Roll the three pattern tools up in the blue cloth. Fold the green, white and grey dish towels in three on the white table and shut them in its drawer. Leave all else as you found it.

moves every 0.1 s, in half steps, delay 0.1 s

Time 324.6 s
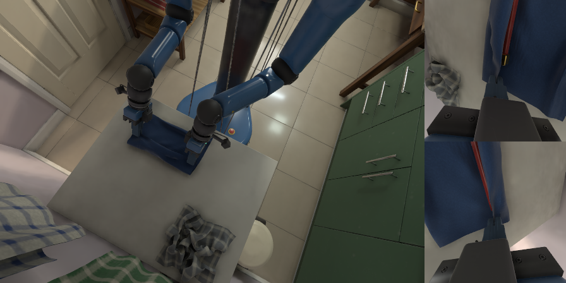C573 R443679311476585453461448424002e482636414 L495679284476585453539552576003e574636356

hold
hold
hold
hold
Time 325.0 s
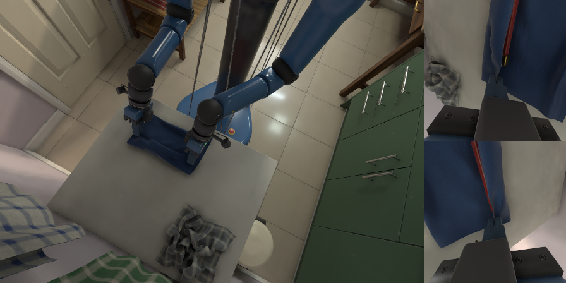C573 R443679311476585453461447424002e482636414 L495679284476585453539552576003e574636357

hold
hold
hold
hold
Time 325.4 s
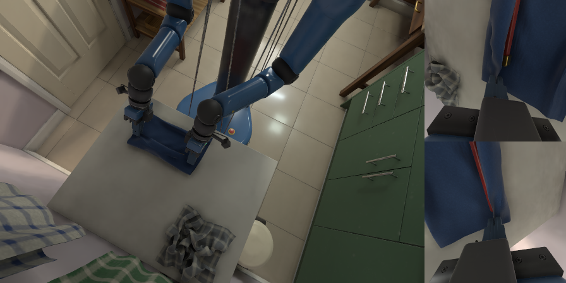C573 R443679311476585453461447424002e482636414 L495679284476585453539552576003e574636357

hold
hold
hold
R501500502498500501500 L502502504496500502500
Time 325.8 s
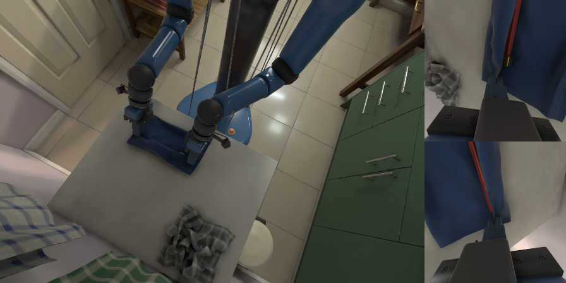C573 R443679311476585453461447424002e482636414 L495679284476585453539552576003e574636357

R502502504496500502500 L503504505495500503500
R503504505493500504500 L506504508493500504500
R504506507491500505500 L508504512491502505500
R505508509491500505500 L506506512491502505500
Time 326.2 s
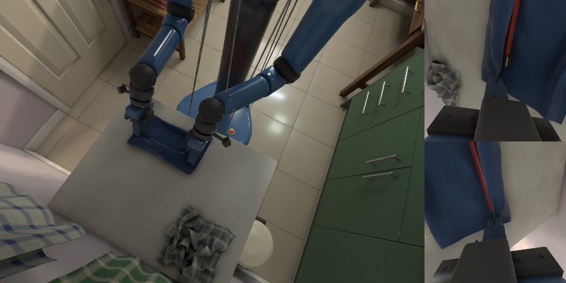C573 R443680312475583451462445426002e483635416 L495680285475583450538556574003e577636358

R504508507491500505500 L506508512491500505500
R503506505493500504500 L505508509
R502504504 L503506505496500502500
R501502502
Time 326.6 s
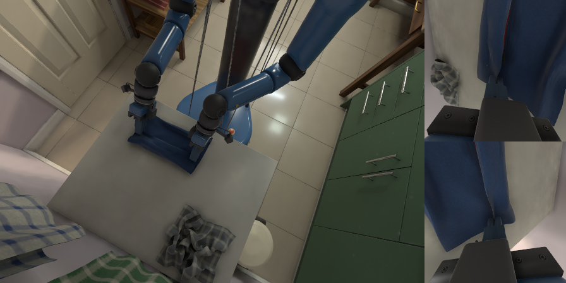C573 R444682313472579446464439429002e484635421 L497682288472579446536561570003e581636361

hold
L501500502
hold
L500500500
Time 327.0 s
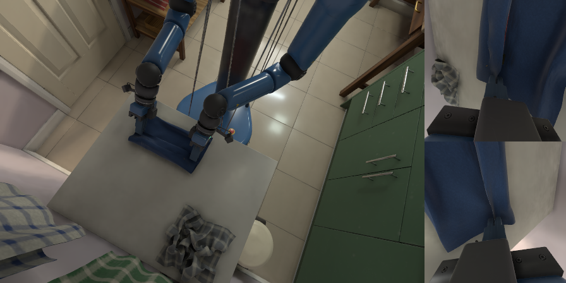C573 R444682313472579446464439430002e484634422 L497682288472579445536562570003e582636361

hold
R500500500500500500510 L500500500500500500508
R500500500500500500508
hold
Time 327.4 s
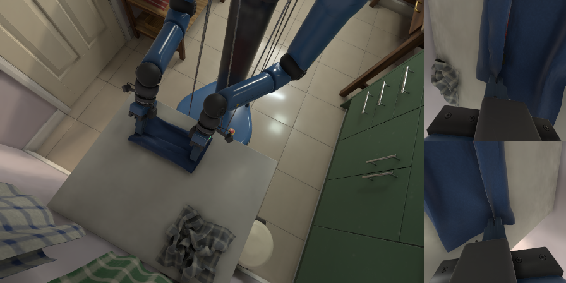C573 R444682313472579446464439429002e484634422 L497682288472579445536562570003e582636361

hold
hold
hold
hold
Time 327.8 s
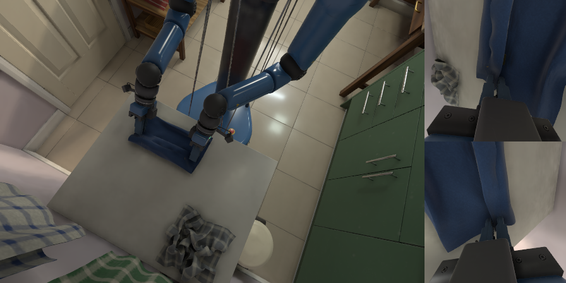C573 R444682313472579446464439429010e484634422 L497682288472579445536562570011e582636361

hold
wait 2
R502500504 L502498504
R504498507503500501504 L504498507504498498500
R506496512504500500500 L506498512505498497500
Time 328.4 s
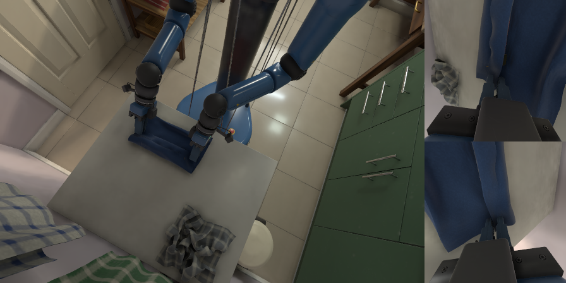C573 R444682314472579446464439429010e485634422 L497682288472579445536562570011e582636361

R505496515505500497500 L507496514505500497500
R506496517505500497500 L510494515507500496500
R508492516507500496513 L510492515510500497513
R507486519516500492500 L512486514517500494500
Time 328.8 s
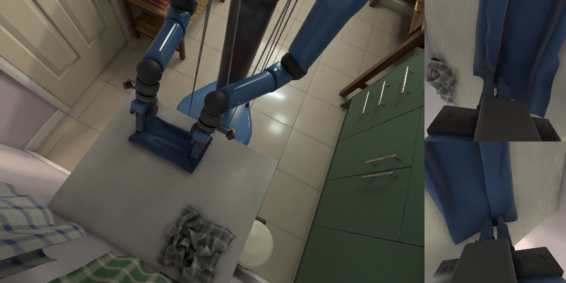C573 R446681317473581449463442427014e485634424 L499681291474582449537558573011e583636362

R505476522525500487511 L513476513525498487524
R505472524530500485500 L514472515529500483500
R505472524532500484506 L513470513530500485530
R505476518527500486500 L513474512525500487500
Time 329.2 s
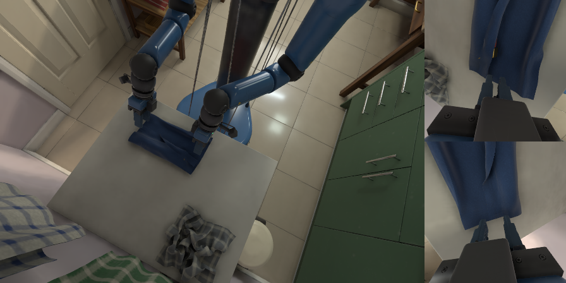C573 R447677322481591463459458419034e484635419 L502677295481591463541541581021e579636359

R503482514518500491500 L511482508518500491500
R502488508509500495500 L504490504511500495500
hold
hold
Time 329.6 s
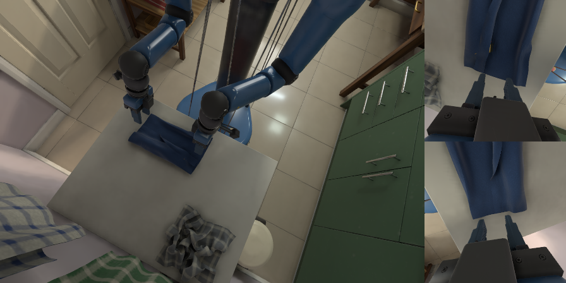C573 R448673325487596476457473414040e482636412 L504673297488596476543527586041e573636356

hold
R500500500500500500495 L498500501500502500495
R496500502502500499500 L483500502502508499500
R493500504502500499487 L464500505506514499487
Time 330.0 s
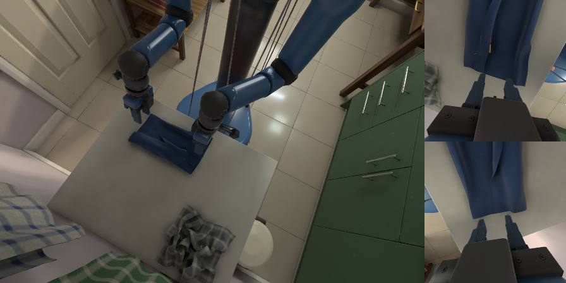C573 R448672325487596476457473414040e482636412 L504672297488597477544526586041e573636356

R488498504502500499500 L443500506508522498500
R485498505504500498491 L426500508510528497480
R483498506 L418500510513532498500
R483498506503500496492 L418498510513534498491
